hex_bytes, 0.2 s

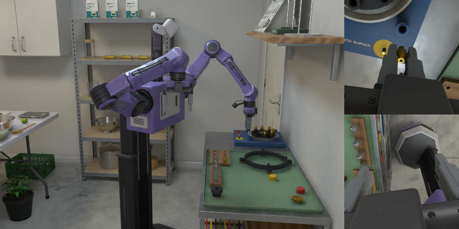R 23 346 1432, 0 100 0, -100 0 -9, 94. L 448 590 1974, 0 100 -1, -5 -1 -100, 15. Base. Camera 705, 0 25 97, 100 0 0

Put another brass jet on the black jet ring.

8008008008008008000009086508307F87FD777FEE800800800
